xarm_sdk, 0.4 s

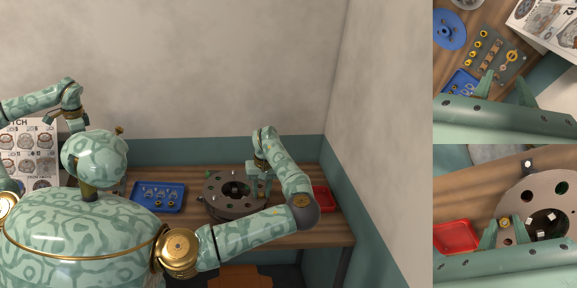R 537 -368 114, 0 0 -100, -34 94 0, 30. L 502 268 200, 1 0 -100, 73 68 0, 44. Base. Camera -512 -495 991, 81 22 -55, 27 -96 2
right.set_servo_cartesian([537.0, -368.3, 113.9, -179.8, -0.2, -159.9])
right.set_gripper_position(233)
left.set_servo_cartesian([502.0, 268.2, 200.0, 179.7, 0.2, 132.7])
left.set_gripper_position(339)
base.move(0.0, 0.0, 0.0)

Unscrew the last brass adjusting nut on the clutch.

right.set_servo_cartesian([536.6, -368.4, 110.3, -179.8, -0.2, -159.9])
left.set_servo_cartesian([502.0, 268.3, 200.0, 179.7, 0.1, 132.7])
base.move(0.0, -0.2, 0.0)
